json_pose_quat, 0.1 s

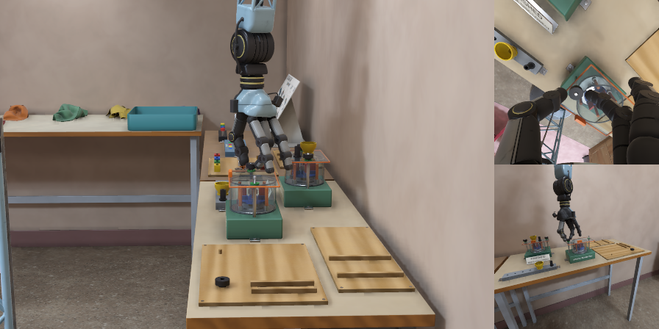R 551 -29 152, 0 0 -100, 38 -93 0, 32, tips 0 -29 176, 30 99 174, 0 26 178, -30 100 174. Camera 5 -1648 484, 31 93 -20, 95 -31 0
{"arm": {"position": [0.551, -0.029, 0.152], "rotation": [0.001, 0.982, 0.191, -0.001], "gripper": 0.032, "thumb": [0.000, -0.029, 0.176], "index": [0.030, 0.099, 0.174], "middle": [0.000, 0.026, 0.178], "ring": [-0.030, 0.100, 0.174]}}

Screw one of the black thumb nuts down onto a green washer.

{"arm": {"position": [0.552, -0.029, 0.152], "rotation": [0.003, 0.907, 0.421, -0.001], "gripper": 0.036, "thumb": [0.000, -0.031, 0.176], "index": [0.030, 0.117, 0.164], "middle": [0.000, 0.029, 0.178], "ring": [-0.030, 0.116, 0.163]}}
